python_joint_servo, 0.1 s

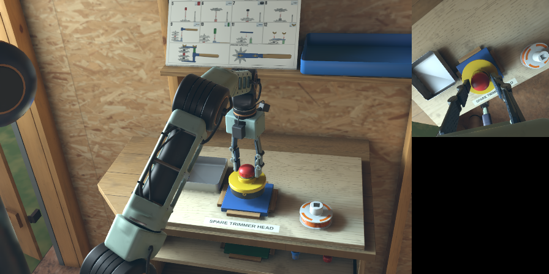R joints 11 43 25 74 -19 66 -164, 626 44 142, 1 0 -100, 0 -100 0, 58. Torso joints 356. Camera -363 -487 940, 71 48 -52, 52 -85 -8
arm.servo_j([0.190, 0.758, 0.443, 1.291, -0.329, 1.153, -2.862])
arm.gripper.move(0.058)
torso.move(0.356)

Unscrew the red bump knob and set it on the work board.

arm.servo_j([0.154, 0.753, 0.387, 1.281, -0.285, 1.157, -2.625])
